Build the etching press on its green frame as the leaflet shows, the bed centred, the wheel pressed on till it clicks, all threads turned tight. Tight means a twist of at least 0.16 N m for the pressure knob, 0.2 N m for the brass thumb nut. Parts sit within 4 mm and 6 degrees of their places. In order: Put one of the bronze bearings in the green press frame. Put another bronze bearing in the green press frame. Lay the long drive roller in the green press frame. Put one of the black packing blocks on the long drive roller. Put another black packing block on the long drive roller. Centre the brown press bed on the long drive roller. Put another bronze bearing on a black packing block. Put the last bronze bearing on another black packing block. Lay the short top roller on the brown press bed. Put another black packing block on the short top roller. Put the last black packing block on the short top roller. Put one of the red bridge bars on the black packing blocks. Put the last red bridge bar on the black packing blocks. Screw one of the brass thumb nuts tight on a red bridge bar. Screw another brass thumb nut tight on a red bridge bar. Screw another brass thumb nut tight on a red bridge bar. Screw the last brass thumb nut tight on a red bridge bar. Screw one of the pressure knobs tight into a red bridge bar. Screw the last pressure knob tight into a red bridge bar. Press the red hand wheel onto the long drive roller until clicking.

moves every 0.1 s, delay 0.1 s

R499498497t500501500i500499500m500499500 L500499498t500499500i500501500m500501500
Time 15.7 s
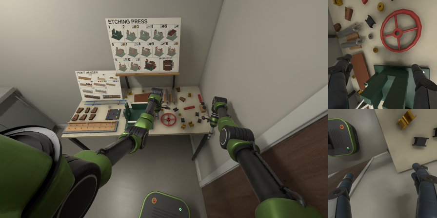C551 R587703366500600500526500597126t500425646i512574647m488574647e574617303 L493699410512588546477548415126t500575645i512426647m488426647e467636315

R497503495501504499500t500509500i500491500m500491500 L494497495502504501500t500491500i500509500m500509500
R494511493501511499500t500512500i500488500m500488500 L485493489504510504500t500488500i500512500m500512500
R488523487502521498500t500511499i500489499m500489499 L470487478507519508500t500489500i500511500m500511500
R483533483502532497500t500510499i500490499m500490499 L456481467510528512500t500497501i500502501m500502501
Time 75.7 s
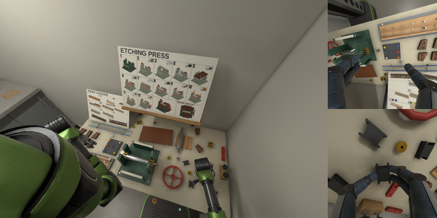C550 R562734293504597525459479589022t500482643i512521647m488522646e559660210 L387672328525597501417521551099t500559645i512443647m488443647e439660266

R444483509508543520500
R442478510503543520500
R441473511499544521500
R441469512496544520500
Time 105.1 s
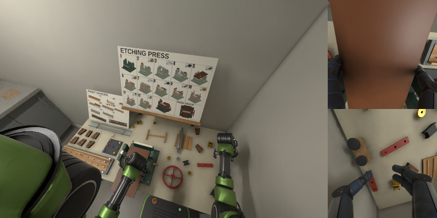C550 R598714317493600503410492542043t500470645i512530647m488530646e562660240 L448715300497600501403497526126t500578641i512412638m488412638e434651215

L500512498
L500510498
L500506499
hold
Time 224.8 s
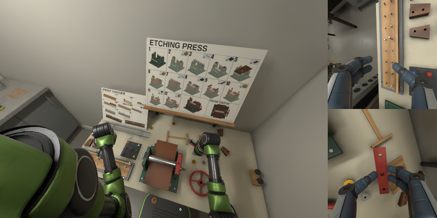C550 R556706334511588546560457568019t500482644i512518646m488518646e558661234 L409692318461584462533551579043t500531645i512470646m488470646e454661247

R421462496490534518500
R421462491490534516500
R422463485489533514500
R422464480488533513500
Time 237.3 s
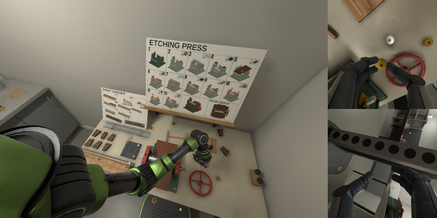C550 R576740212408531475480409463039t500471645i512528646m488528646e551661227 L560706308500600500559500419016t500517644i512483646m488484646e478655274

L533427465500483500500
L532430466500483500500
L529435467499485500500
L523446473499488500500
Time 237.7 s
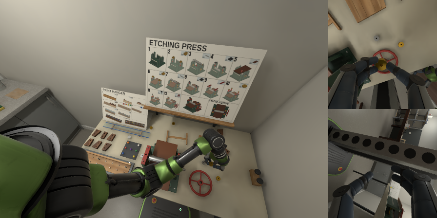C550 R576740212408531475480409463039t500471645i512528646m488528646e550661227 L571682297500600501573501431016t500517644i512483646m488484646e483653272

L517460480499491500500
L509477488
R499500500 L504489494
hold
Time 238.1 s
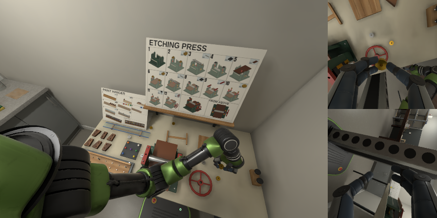C550 R575740212408531475480409463039t500471645i512528646m488528646e550661227 L576670291499600500579500439016t500517644i512483646m488484646e490650272

hold
hold
B500501500
B500506500
B500515500
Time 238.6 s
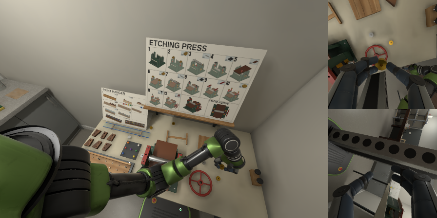C550 R576740212408531475480409463039t500471645i512528646m488528646e550661227 L577670291500600500579500439016t500517644i512483646m488484646e491650272

B500527500
B500539500
B500549500
B500556500
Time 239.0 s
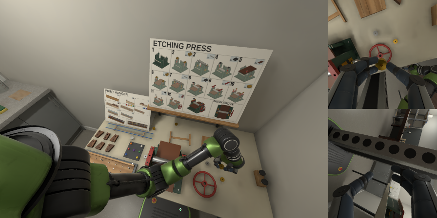C550 R574740213408530475480409462039t500471645i512528646m488528646e547661228 L575670291499600500579500439016t500517644i512483646m488484646e487651273

B500562501
B500567501
B501569500
B501568500
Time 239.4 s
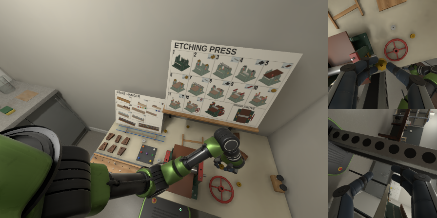C550 R575740212408531475480409463039t500471645i512528646m488528646e550661227 L576670291500600500579500439016t500517644i512483646m488484646e490650272

B500567500
B500563500
B500557500
B500549500
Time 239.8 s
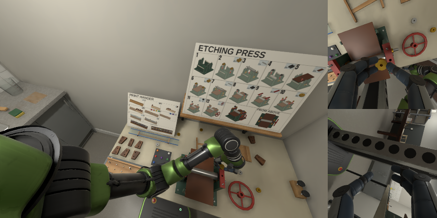C550 R576740212408531475480409463039t500471645i512528646m488528646e551661227 L577670291500600499579500439016t500517644i512483646m488484646e491650271

B500541500
B500530500
B500519500
hold
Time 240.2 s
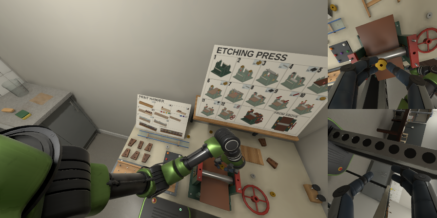C550 R577740212408531475480410463039t500471645i512528646m488528646e552661227 L578669291500600499579500439016t500517644i512483646m488484646e492650271

hold
hold
hold
hold
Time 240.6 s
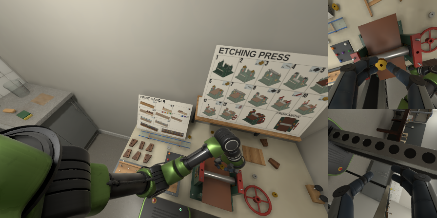C550 R576740212408531475480409463039t500471645i512528646m488528646e550661227 L577670291500600500579500439016t500517644i512483646m488484646e490650272

hold
hold
hold
hold
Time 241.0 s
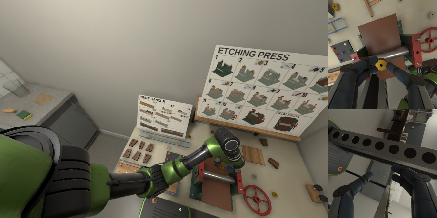C550 R576740212408531475480409463039t500471645i512528646m488528646e551661227 L577670291500600500579500439016t500517644i512483646m488484646e491650272

R500500499 L501499498
L506499491500496500500
L514498483500492500500
L526498470500486500500
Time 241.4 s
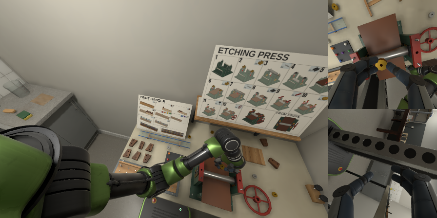C550 R576740212408531475480409463039t500471645i512528646m488528646e550661227 L577670290499600500579500439016t500517644i512483646m488484646e491650272

L536498460501481500500
L543499453501478500500
L544500453501478499500
L537503460500482499500
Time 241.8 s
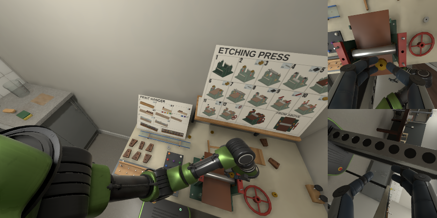C550 R576740212408531475480409463039t500471645i512528646m488528646e550661227 L588669279499600500589501455016t500517644i512483646m488484646e496648267

L527508470500486499500
L515511482500491499500
L506513490
L501510496
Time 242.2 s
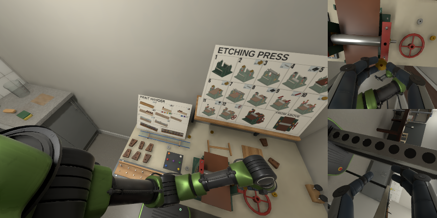C550 R575740213408531475480409463039t500471645i512528646m488528646e550661227 L598672269499600500596501472016t500517644i512483646m488484646e501645263

hold
L499502499
hold
hold
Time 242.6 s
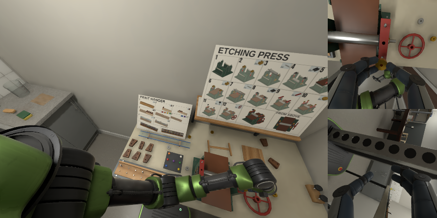C550 R575740212408531475480409463039t500471645i512528646m488528646e550661227 L599674268499600500596500473016t500517644i512483646m488484646e501646262

hold
hold
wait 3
L499506499
L499512499499500501500
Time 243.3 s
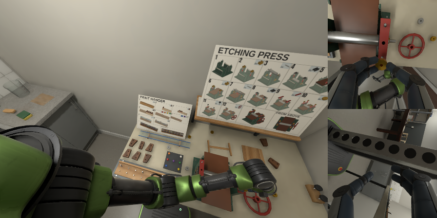C550 R575740212408531475480409463039t500471645i512528646m488528646e550661227 L599674268500600500596500473016t500517644i512483646m488484646e501646262

L499516499
L499513500
L499509500
hold
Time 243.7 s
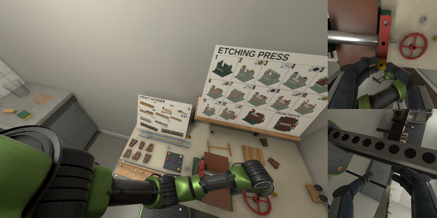C550 R575740212408531475480409463039t500471645i512528646m488528646e550661227 L599679268498600499596501473016t500517644i512483646m488484646e501646262

hold
L498499499
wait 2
L499502499
L499505499500501500500
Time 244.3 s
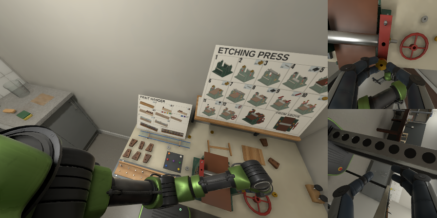C550 R575740212408531475480409463039t500471645i512528646m488528646e550661227 L599680268499600499596501473016t500517644i512483646m488484646e500646262

L499505499500506500500
L498502499500514500500
L498501499500524500500
L498501499500531500500
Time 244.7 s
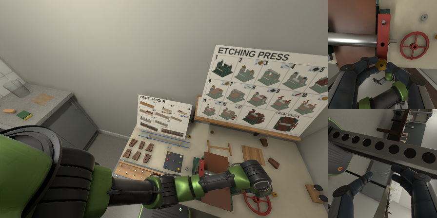C550 R575740212408531475480409463039t500471645i512528646m488528646e550661227 L599681268498600499595501468016t500517644i512483646m488485646e501646262

L498501499500534500500
L498501499500533500500
L498501499499524500500
hold
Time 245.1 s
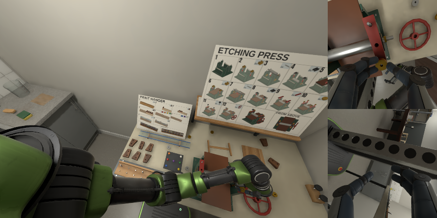C550 R575740212408531475480409463039t500471645i512528646m488528646e550661227 L599681268498600500578502438016t500517644i512483645m488485646e503644264

hold
hold
hold
L499501499500501500500t500491497i500508498m500508497
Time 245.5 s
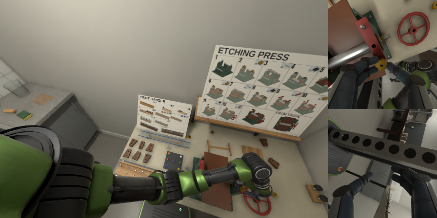C550 R575740212408531475480409463039t500471645i512528646m488528646e550661227 L599681268498600499570501429016t500517644i512483645m488485646e505643265

L498501500t500497499i500503499m500503499
L495500503500501499500t500501500i500499500m500499500
L490499505501500498500t500502500i500498500m500498500
L479499502501499498500t500502500i500496500m500496500
L471500493t500502499i500495500m500495500
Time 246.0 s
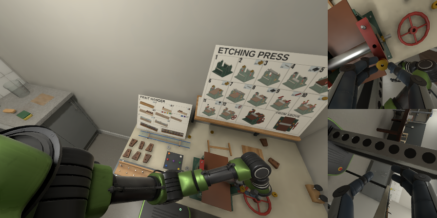C550 R575740212408531475480409463039t500471645i512528646m488528646e550661227 L598681268499600499570500428021t500521645i512482646m488484646e504644266

L482501476t500501499i500495500m500493500
L502500465500500500500t500500499i500496501
L520499482m500496501
L529500509t500501501
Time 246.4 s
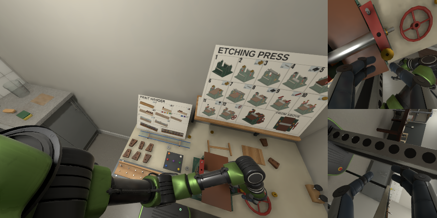C550 R576740212408531475480409463039t500471645i512528646m488528646e550661227 L594681263500600500570500429031t500525645i512477646m488477646e499647262

L537499529
L539499534
L515499533i500508499
L487498530i500503499m500509498
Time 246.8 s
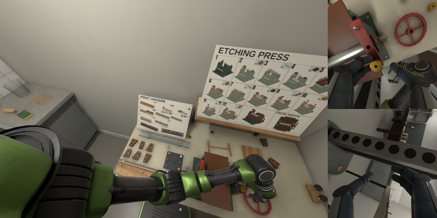C550 R576740213408531475480410462039t500471645i512528646m488528646e551661227 L604681268499600500570501429039t500526646i512472647m488467648e509640266

L469499510
L468499488m500502500
L468499476i500499500
L469500474m500499500
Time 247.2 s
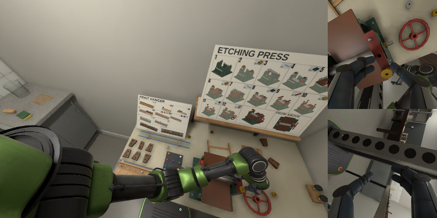C550 R575740212408531475480409463039t500471645i512528646m488528646e549661227 L599681273500600500570500429034t500526646i512476646m488476646e503643267

L483501467
L504500463t500495499
L521499482
L528500510t500500499
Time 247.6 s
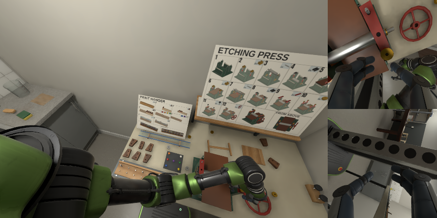C550 R576740212408531475480410463039t500471645i512528646m488528646e550661227 L594681263500600500570500429034t500526646i512475646m488475646e499647263

L536499529
L539498534t500501500
L515499533i500508499
L487498530i500504500m500508499
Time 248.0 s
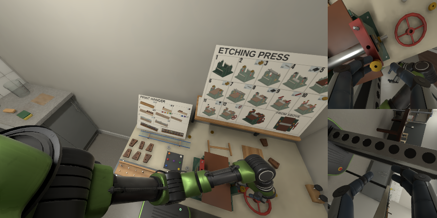C550 R576740212408531475480410462039t500471645i512528646m488528646e551661227 L604681267499600500570501429039t500526645i512472647m488467648e509640266

L469500510i500501500m500506499
L468499488m500502500
L468499476
L469499474t500499500
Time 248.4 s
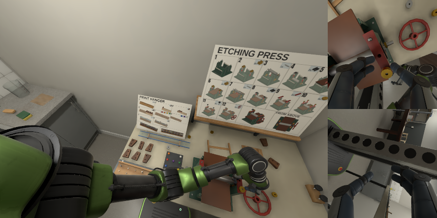C550 R575740212408531475480409463039t500471645i512528646m488528646e549661227 L599681272500600500570500429035t500527645i512475647m488475646e503643267

L483501467
L504500463t500494499
L521500482t500498500
L528500510
